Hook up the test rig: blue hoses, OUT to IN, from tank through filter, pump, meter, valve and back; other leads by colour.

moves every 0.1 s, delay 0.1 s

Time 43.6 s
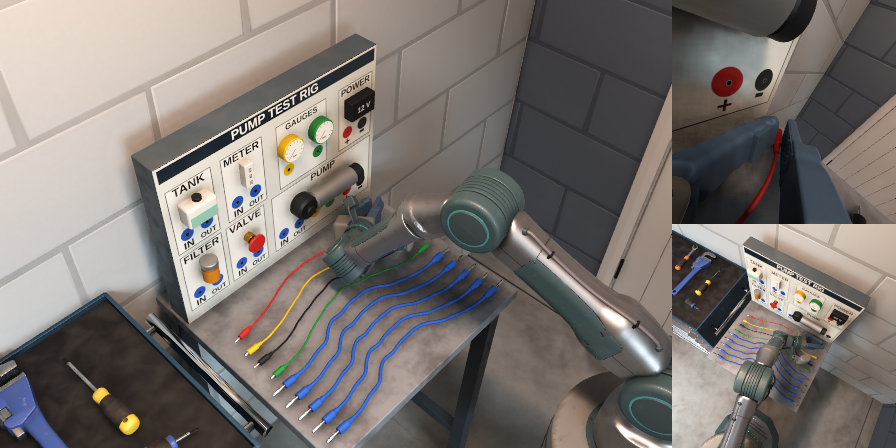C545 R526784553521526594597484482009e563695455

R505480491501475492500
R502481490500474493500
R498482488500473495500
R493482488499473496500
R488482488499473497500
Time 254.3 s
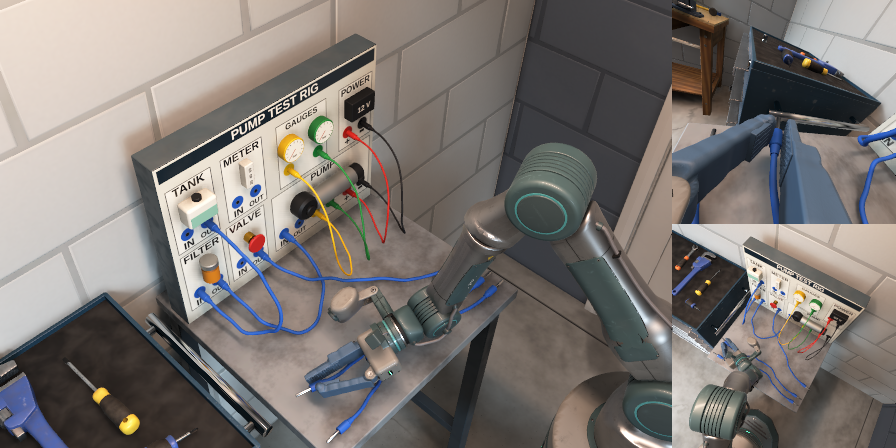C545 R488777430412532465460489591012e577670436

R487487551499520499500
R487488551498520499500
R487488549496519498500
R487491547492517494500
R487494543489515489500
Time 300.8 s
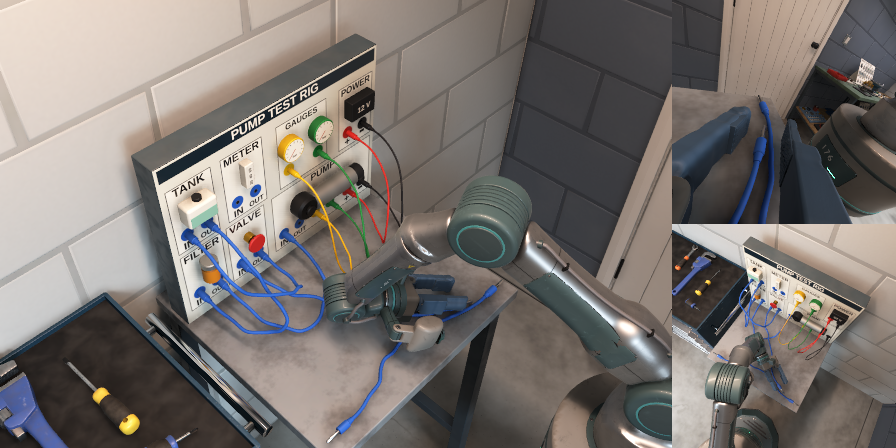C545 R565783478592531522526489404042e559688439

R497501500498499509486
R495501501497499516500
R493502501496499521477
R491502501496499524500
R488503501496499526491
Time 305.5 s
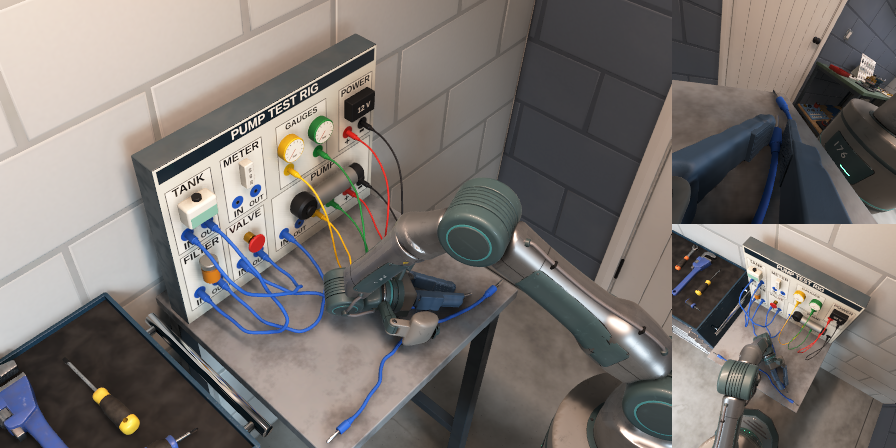C545 R565790486593532519523490403013e557695446

R501496498500500500500
R501490499500497500500
R499478501500489502500
R496468503500481505500
R488466503500476506500
R480470503500474506500
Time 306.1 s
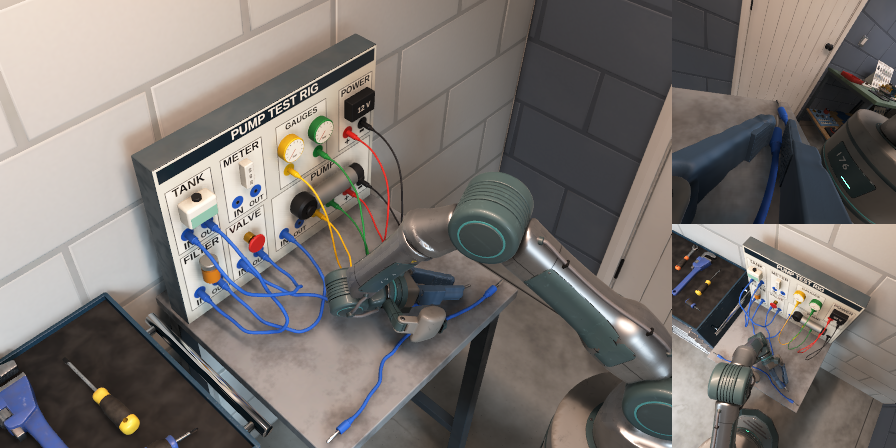C545 R564782486588535533538491408013e561685439

R472473503500473506500
R469474503500473506500
R467474502500473505500
R466473502500473505500
R465472501501473505500
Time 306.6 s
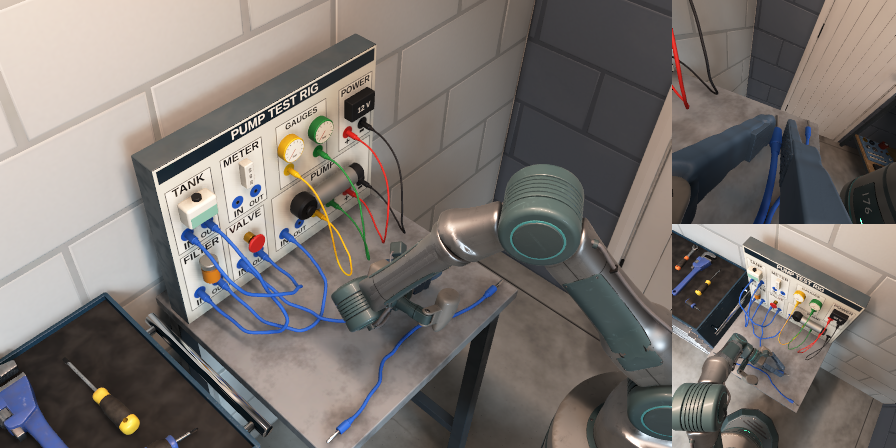C545 R549767488557543570579497438013e573669423

R464471501501473504500
R461470500501473503500
R460468500502473502500
R459467499503472502500
R458466499503472501500
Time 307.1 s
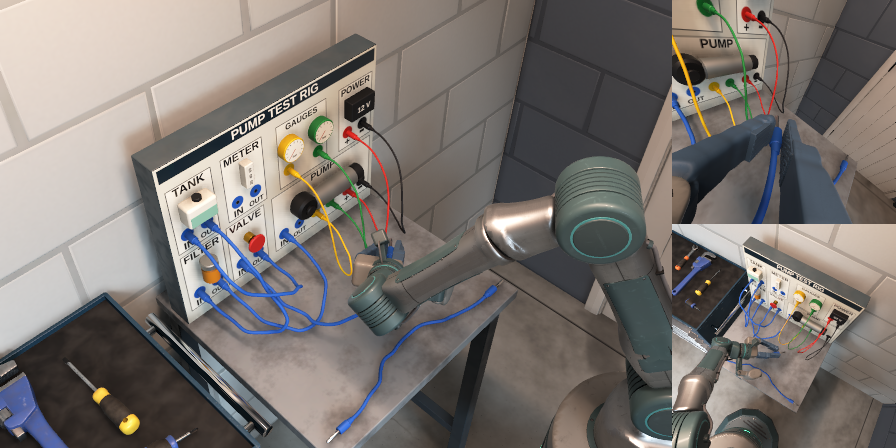C545 R527751488513543589599502485013e587659415

R457465499504473500500
R455465499506474499500
R454468501507475499500
R454473505506477499500
R455483512505480499500
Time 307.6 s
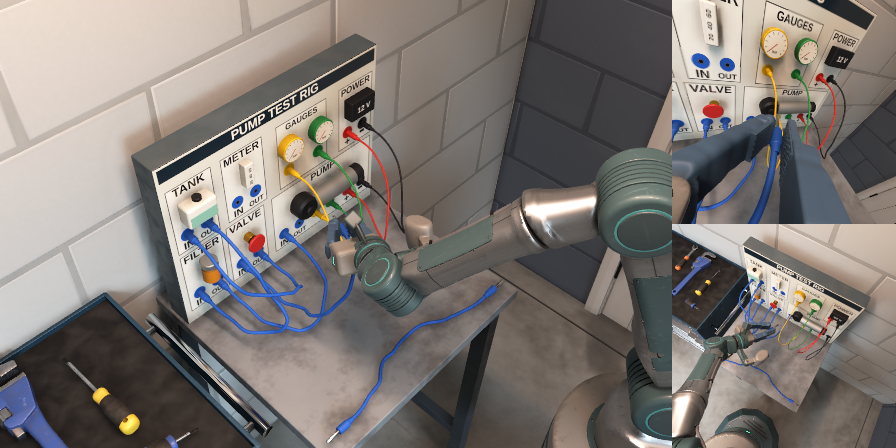C545 R500732487465535587593498538013e598654414

R456493517503483500500
R459502521502487500500
R464506523501490500500
R471505521500493501500
R479503519
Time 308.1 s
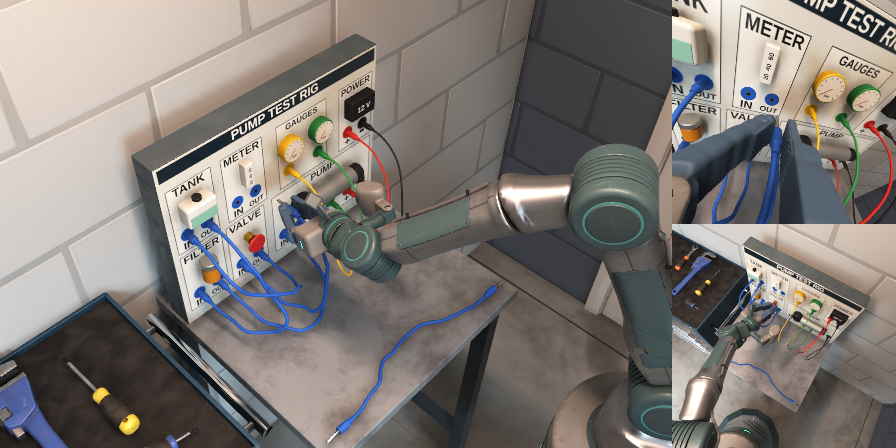C545 R477731497444532577580494560013e588659422

R488500514500499501500
R494499509
hold
R501499501
hold
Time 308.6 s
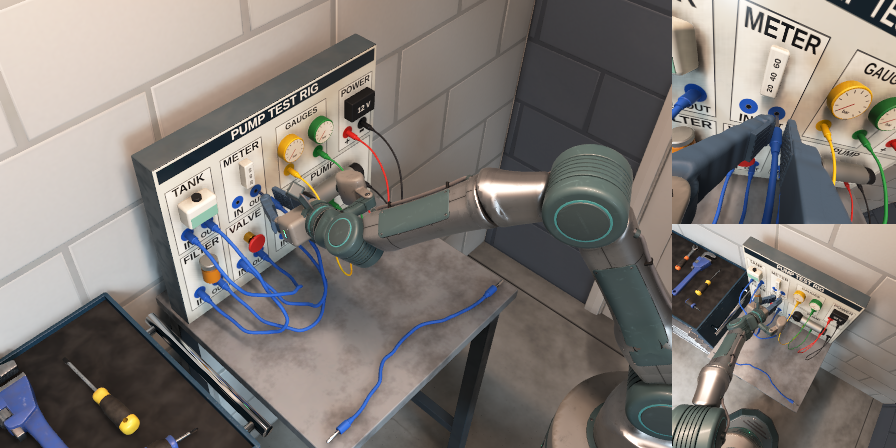C545 R472732502442532575578495562013e585661424

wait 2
R501499501499499500500
R499500503500497501500
R498499504500497501500
R499500504
R499499503
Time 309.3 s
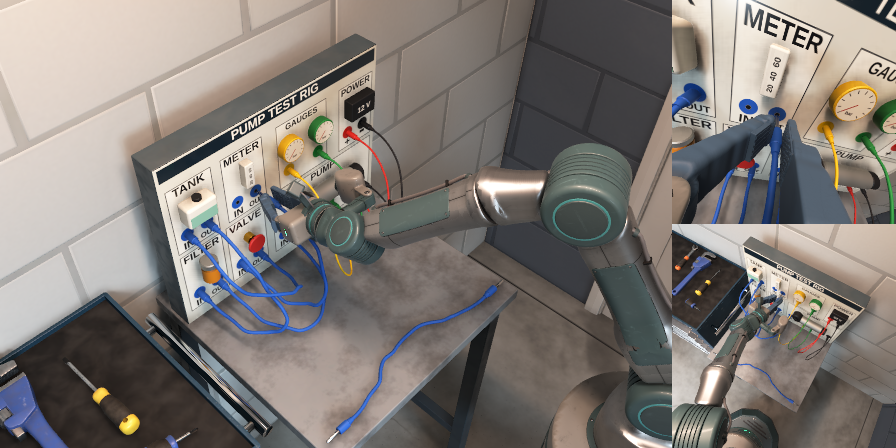C545 R471732503440531574577496564013e585662425

R498498503
R497498503
R497498504
R498498504
R498498504
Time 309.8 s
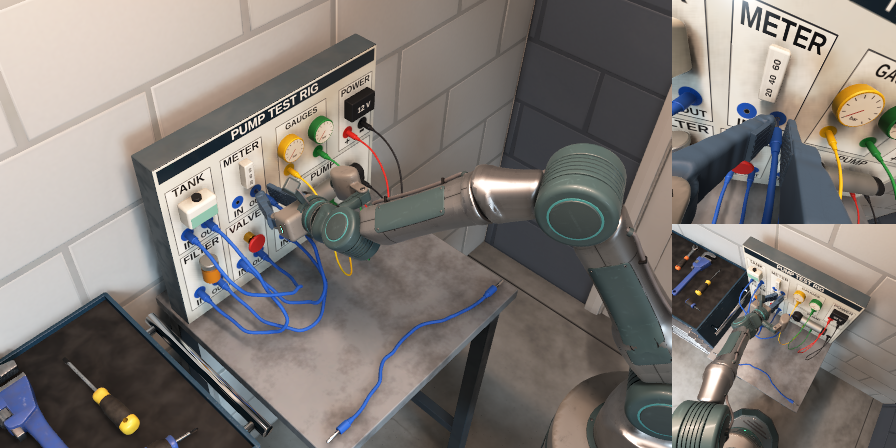C545 R469732505440532573576496564013e583663426

R498498504
R497498505
R501499500500500500500
R502499500
hold
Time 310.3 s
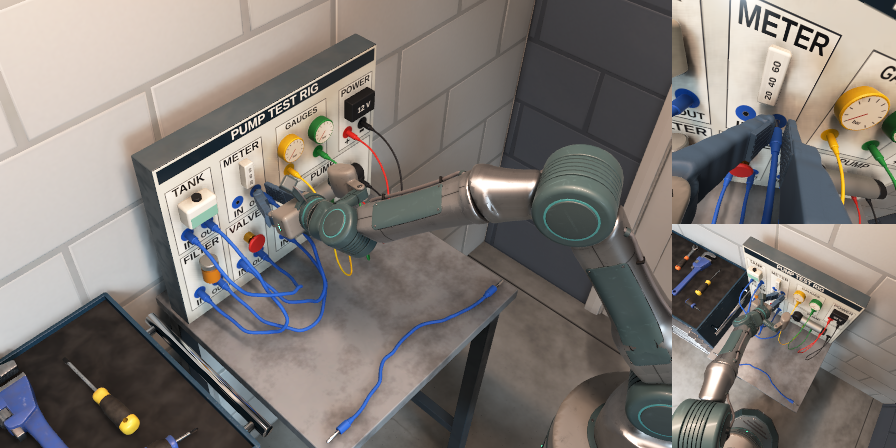C545 R468732506440532573576496565013e583663427

hold
hold
hold
R502498500501500501500
R501497501504500503500
R500495501506501506500
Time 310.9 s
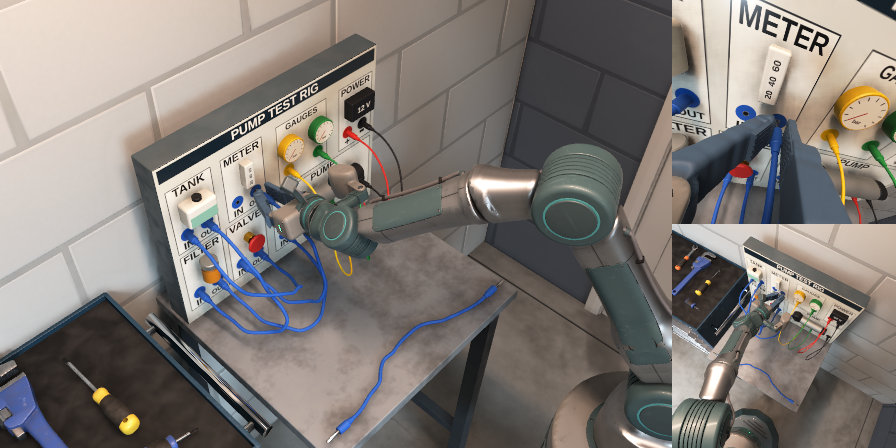C545 R468733506439530573576495565013e583663427

R500495502508501507500
R499495503508500507500
R499495503508499507500
R498495504508500507500
R496496506
